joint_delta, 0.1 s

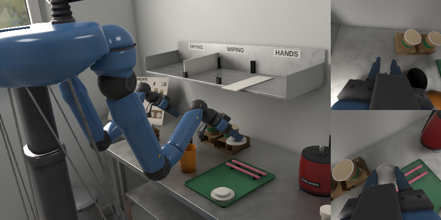R joints -16 14 106 -27 -80 32, 633 -158 141, 68 -26 -68, -35 -94 1, 50. L joints 6 9 119 11 -84 -12, 598 226 166, 69 -12 -71, -17 -99 0, 31. Torso joints 629. Base. Camera -349 -1077 724, 54 78 -31, 80 -59 -10

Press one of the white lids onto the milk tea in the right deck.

R484553446534518462499 L500500500501500500500 B500500500
